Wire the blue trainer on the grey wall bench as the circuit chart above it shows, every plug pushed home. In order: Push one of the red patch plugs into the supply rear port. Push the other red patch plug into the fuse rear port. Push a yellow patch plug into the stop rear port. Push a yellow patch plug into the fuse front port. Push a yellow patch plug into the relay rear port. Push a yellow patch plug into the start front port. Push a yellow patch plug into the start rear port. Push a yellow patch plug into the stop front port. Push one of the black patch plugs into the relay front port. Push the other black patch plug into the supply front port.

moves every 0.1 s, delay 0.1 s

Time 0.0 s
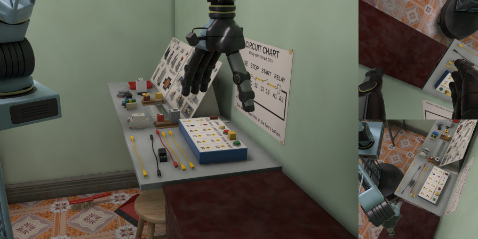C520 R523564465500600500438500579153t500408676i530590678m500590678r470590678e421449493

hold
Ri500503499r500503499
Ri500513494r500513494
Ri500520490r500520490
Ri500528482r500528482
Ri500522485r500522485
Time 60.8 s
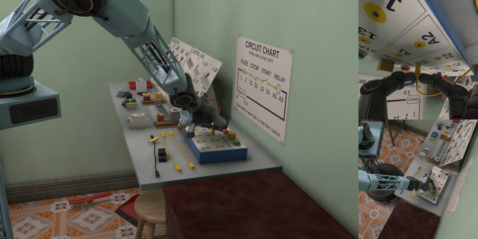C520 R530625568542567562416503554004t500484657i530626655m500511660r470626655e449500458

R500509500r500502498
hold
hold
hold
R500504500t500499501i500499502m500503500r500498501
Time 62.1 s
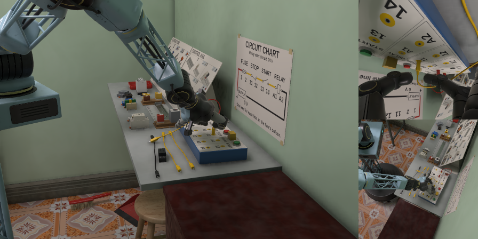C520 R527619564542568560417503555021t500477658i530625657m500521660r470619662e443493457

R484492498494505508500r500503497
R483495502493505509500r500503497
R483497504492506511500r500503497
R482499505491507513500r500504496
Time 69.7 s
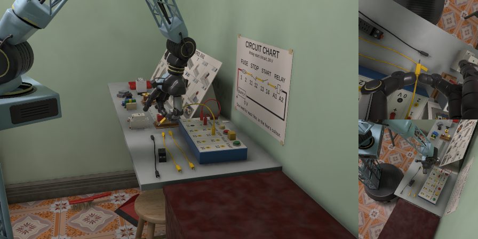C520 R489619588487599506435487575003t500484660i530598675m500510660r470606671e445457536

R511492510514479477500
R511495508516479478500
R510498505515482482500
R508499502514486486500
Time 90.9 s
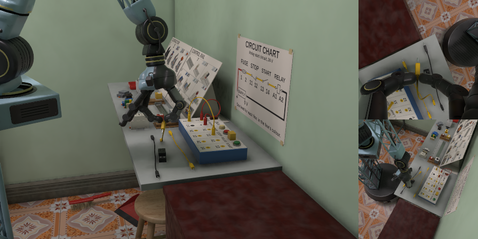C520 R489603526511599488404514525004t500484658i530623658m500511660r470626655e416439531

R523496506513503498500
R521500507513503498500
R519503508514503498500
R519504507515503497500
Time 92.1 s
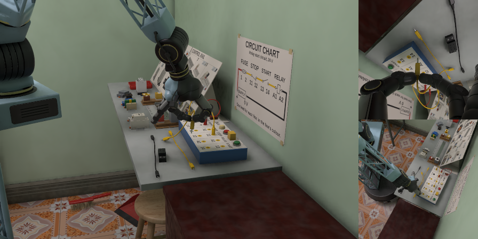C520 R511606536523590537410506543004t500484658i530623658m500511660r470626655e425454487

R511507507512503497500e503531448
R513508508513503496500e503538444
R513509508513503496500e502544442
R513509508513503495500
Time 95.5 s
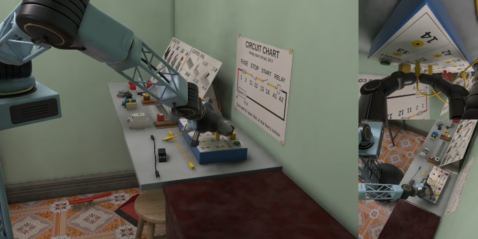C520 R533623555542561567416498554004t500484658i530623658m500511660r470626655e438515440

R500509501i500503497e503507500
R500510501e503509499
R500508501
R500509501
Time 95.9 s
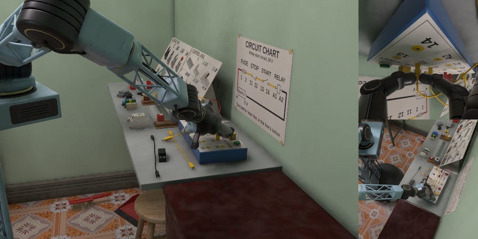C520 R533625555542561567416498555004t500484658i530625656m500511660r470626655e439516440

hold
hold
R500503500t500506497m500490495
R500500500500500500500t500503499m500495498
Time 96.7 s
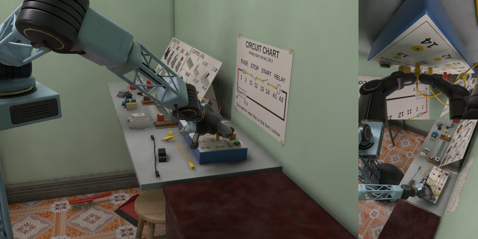C520 R532624554542561567416498555005t500483657i530626655m500512660r470626655e437515439

R492484490t500496500m500505500
R490483490499501502500t500493500i500499501m500508500r500499501
R488486496496503505500t500495500
R488491503494505507500
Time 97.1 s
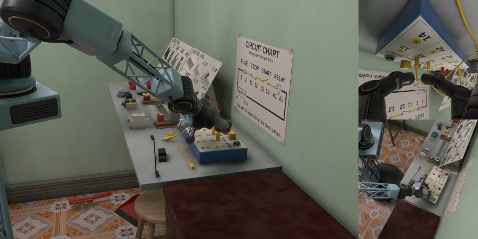C520 R528617550542564564418497557017t500478657i530625656m500518660r470625656e432505440

R487495507493506509500
R487497508493507511500
R486499511492507512500t500500501e512448555
R486500512491507512500e511453558
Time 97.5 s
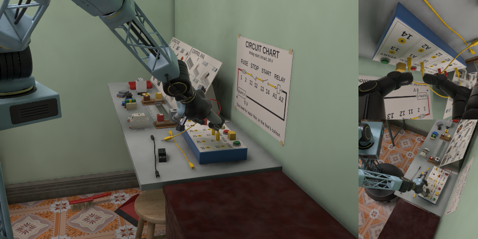C520 R522616554537576554425491565020t500477657i530625656m500520660r470625656e437482460

R485500513491508514500e510457561
R483501515491510517500e510462563
R481501518491511519500e511470560
R479501519491512522500e511478553
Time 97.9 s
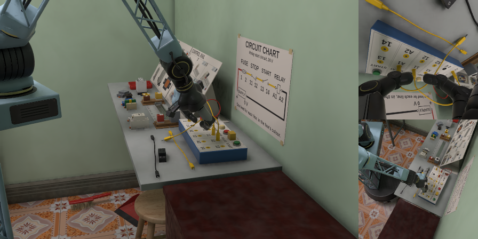C520 R515617560524589539438483576019t500477658i530625656m500520660r470625656e441467484

R477502520491513524500e513487547
R476502522493514526500e516497538
R474503523495515529500
R475504522497514529500
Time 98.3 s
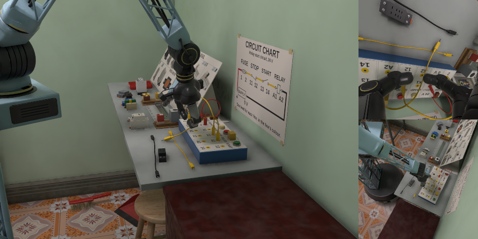C520 R504618568496596528464472589019t500477658i530625656m500520660r470625656e447465500

R477508521499512526500
R479515519501510522500
R481525516502509518500
R486529512502506513500
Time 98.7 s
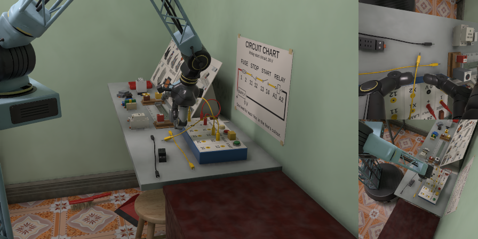C520 R494624576471590531490464593019t500477658i530625656m500520660r470625656e458475502

R492527507501503507500
R496519504501501503500
R499512501
R500506499
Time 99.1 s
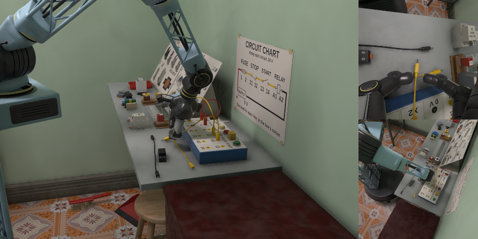C520 R492633578465588533495463593019t500477658i530625656m500520660r470625656e464483501

hold
hold
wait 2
R500501501
R500503502
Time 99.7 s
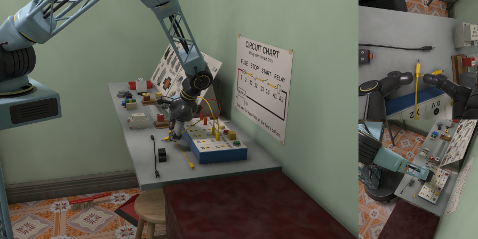C520 R492633578465588534495462593019t500477658i530625656m500520660r470625656e465484501

R500504502
R500504502
R500504502500500499500
R500504502
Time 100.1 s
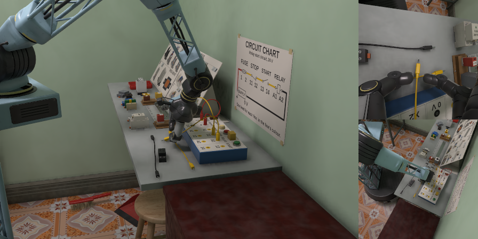C520 R492635579465588534495462593019t500477658i530625656m500520660r470625656e466485502

R499504502
R500504502
R500504502
R500504502
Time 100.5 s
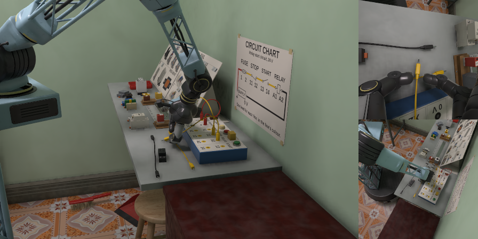C520 R492637580466588534494463593019t500477658i530625656m500520660r470625656e467486503

R500504501
R500504501
hold
hold
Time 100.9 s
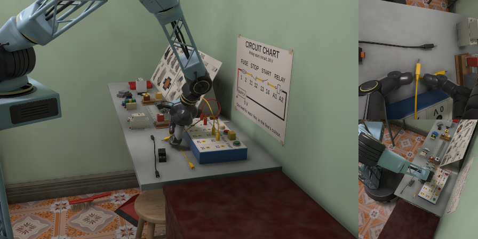C520 R492639580466588534494462593019t500477658i530625656m500520660r470625656e468487503

R500500500t500501500
Rt500504500m500497501
Rt500505500m500496501
Rt500505500m500495500
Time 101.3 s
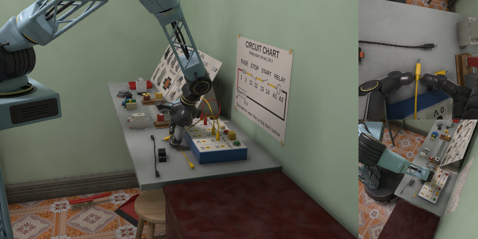C520 R492639580466588534494463593015t500480658i530625656m500518660r470625656e468487503

Rt500504500m500495500
Rt500504500m500494500
Rm500495500
Rt500504500m500495500
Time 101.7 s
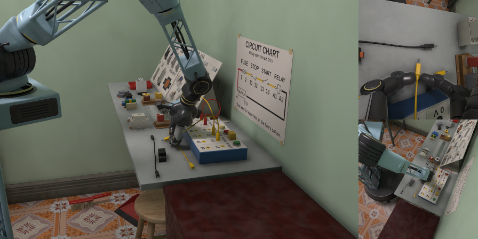C520 R492639580466588534494463593005t500484658i530625656m500512660r470625656e468487503

Rt500504500m500494500
Rt500502498i500499501m500495497r500499501
Rt500507494i500495505m500486491r500493506
Rt500512490i500493506m500479484
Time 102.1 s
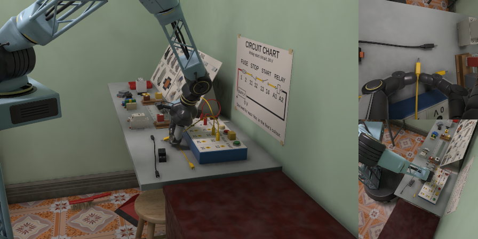C520 R492639580466588534494463593003t500485659i530624657m500511661r470624658e468487503

Rt500514490i500493506m500478484r500493506
R500498500t500515490i500492506m500477484r500492506
R500495500i500492506r500492506
R500492500i500492506r500492506
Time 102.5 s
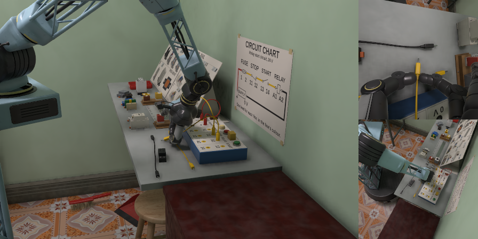C520 R492638580466588533494463593003t500485659i530615665m500511661r470614665e467486503

R499489500i500492505r500492505
R499486500i500492505r500492505
R500483500i500492505r500492505
R500482500i500492505r500492505
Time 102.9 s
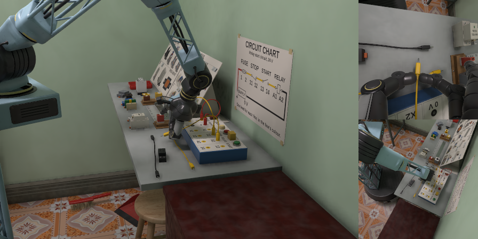C520 R492632580466588533494463593003t500485659i530605671m500511661r470605671e464482503

R500485500
R500490500
R500495500
hold
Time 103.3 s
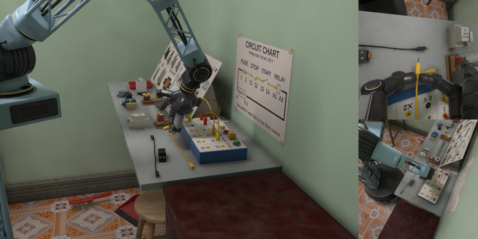C520 R492627580466588533494463593003t500485659i530600675m500511661r470599675e462479503

hold
R501499500
R504494495499497496500
R507488488498494490500
R511479478497489482500
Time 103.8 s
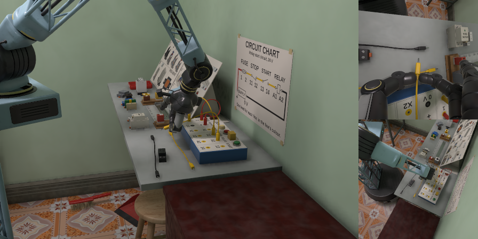C520 R493626579469590532490464593003t500485659i530600675m500511661r470599675e459475503

R515472469498485476500
R517470464499483473500
R516474462501483472500
R513484467503485475500e461479477
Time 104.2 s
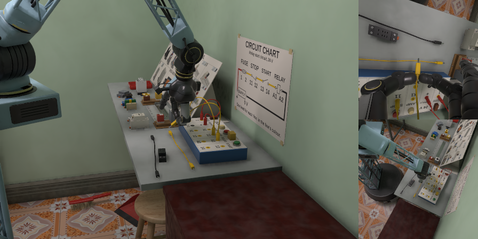C520 R500615565496596526459475587003t500485659i530600675m500511661r470599675e440460498

R510493471505487478500e472493470
R508500474506488481500
R507502475506490483500
R506504477506491484500e487517453
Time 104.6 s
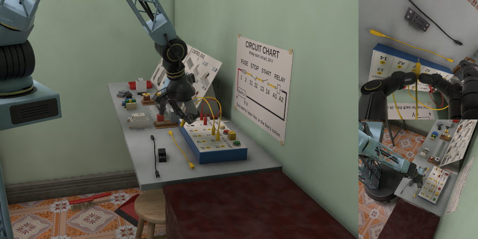C520 R505612553520592534436486575003t500485659i530600675m500511661r470599675e431460483

R505505479507491485500e487524447
R506506479507491486500e486533440
R507506480507492488500e485540439
R509505483507493489500
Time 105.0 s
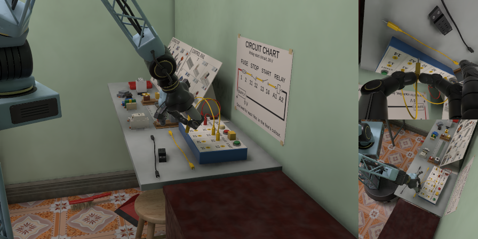C520 R508614544533582546424495565003t500485659i530600675m500511661r470599675e425473460

R510505485507493490500
R511505487506494491500
R519506492505495493500
R526506499504496495500
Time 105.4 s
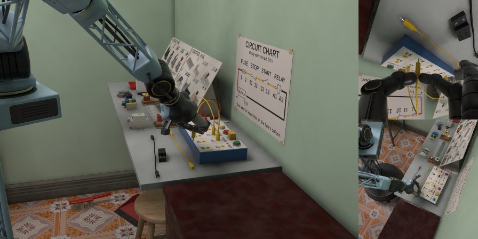C520 R513615538539573556418500557003t500485659i530600675m500511661r470599675e420493440

R526507503503498496500
R520507503
R511505503
R505503502
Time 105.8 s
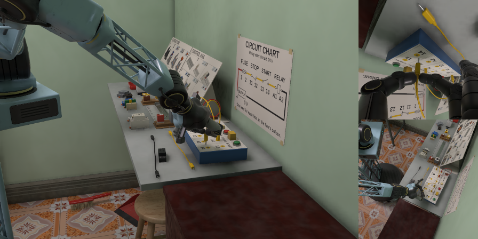C520 R523618539541569560416502554003t500485659i530600675m500511661r470599675e424502437

hold
hold
R499500500
R499501500
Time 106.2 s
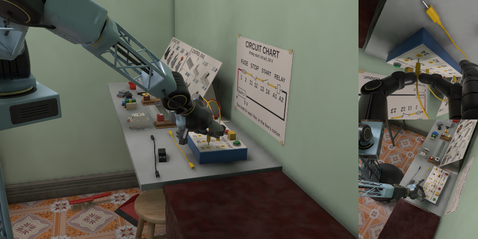C520 R523619539541569560416502555003t500485659i530600675m500511661r470599675e425502437

R499503500499500500500
R499504500498500500500
R499503501
R500503501
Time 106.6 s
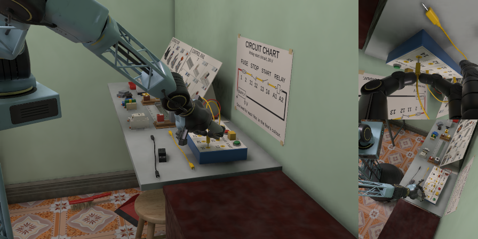C520 R523620539541570559416503555003t500485659i530600675m500511661r470599675e426501439

R500504500
R500504500
R499505500
R500506500
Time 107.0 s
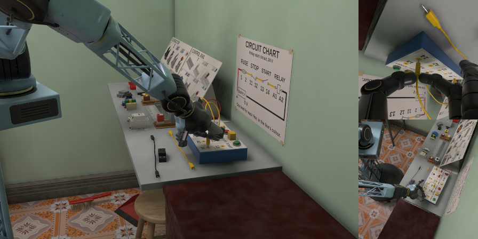C520 R523621539541570559416503555003t500485659i530600675m500511661r470599675e427502438

R500507500
R500507500
R499508500
R500509500
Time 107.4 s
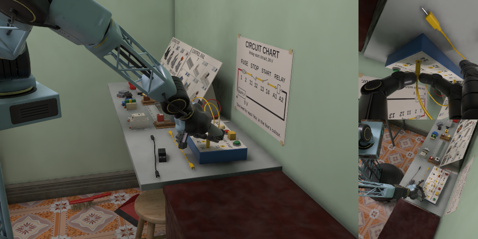C520 R523623539541570559416504555003t500485659i530600675m500511661r470599675e428503438

R500509501
R500508500
R500509501
R500510500
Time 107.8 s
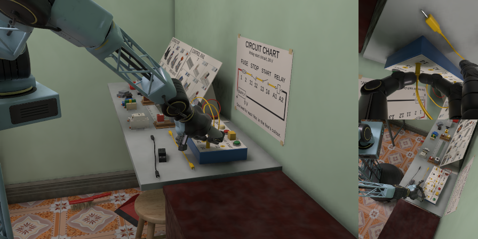C520 R523624539541570558416504555004t500484658i530600675m500511660r470599675e428503439

R501500500
R500499500
hold
hold
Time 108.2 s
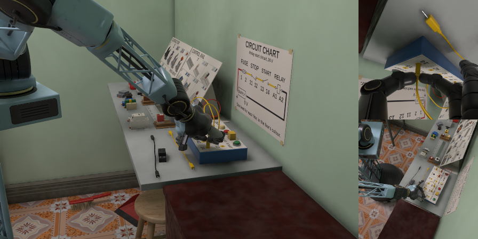C520 R523624539541570558416503555003t500485658i530600675m500511661r470599675e428503439

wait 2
Rt500511494m500483490
Rt500503498m500495497
Rt500499500m500501500
hold
Rt500498500
Rm500502500
Rt500495500m500504500
Rt500493500i500509494m500510500r500510494
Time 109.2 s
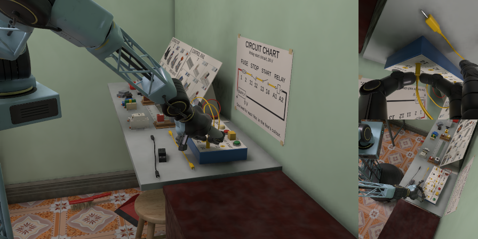C520 R523624539541570558416503555008t500482658i530600675m500513661r470599675e428503438

Ri500514491m500508500r500514491
Rt500497500i500519487r500515491
Ri500516489r500514490
Ri500512491m500500499r500513490
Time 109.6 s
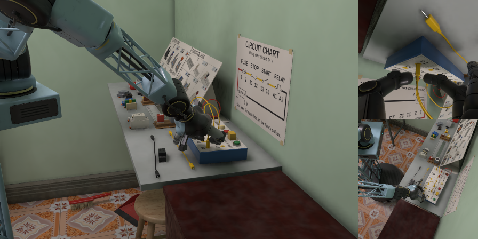C520 R523624539541570558416503555021t500477658i530617663m500521661r470615665e428503438

Ri500507494
R499499500r500506495
R498498499
R497493496i500504497
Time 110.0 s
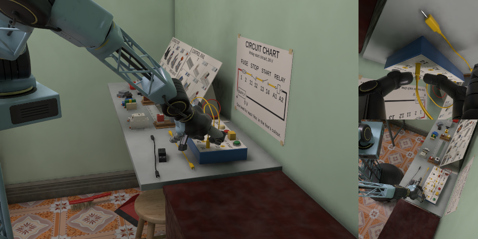C520 R523624539541570558416503555020t500477658i530621660m500520660r470624658e428503438

R495488492r500501499
R492483489499500500500i500503497
R492481486498501501500
R495483485494503503500
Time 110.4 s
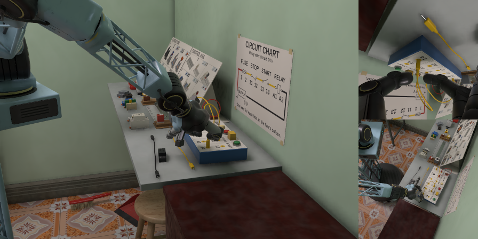C520 R520617535541571557417504555020t500477658i530625657m500520660r470623658e421498437

R499487484490505504500r500502498e499452531
R501488486489506504500
R501491485488506505500
R503495485486507506500e512451556
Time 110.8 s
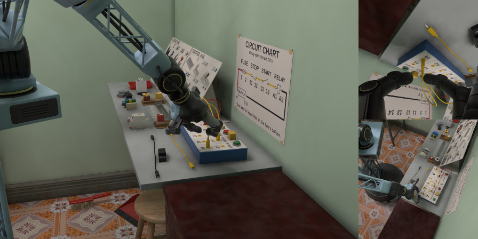C520 R520613527540581542421507561020t500477658i530625657m500520660r470623659e421477452

R504497486485507507500e515457559
R504497485485508507500e515462559
R504497483484509507500e515469557
R505499481482509509500e517479551
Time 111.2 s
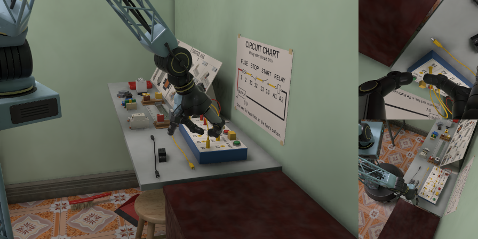C520 R521612520535592520427513568020t500477658i530625657m500520660r470623659e427462475

R506500479480510511500e520490540
R506500477478512512500e524501530
R507500474476513513500e530507529
R507501474476513514500
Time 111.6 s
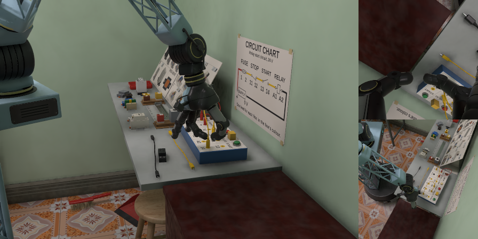C520 R523612509519597487436523573020t500477658i530625657m500520660r470623659e436461487

R507503476477513515500
R506511477480512514500
R506519479483509512500
R504523486488506508500
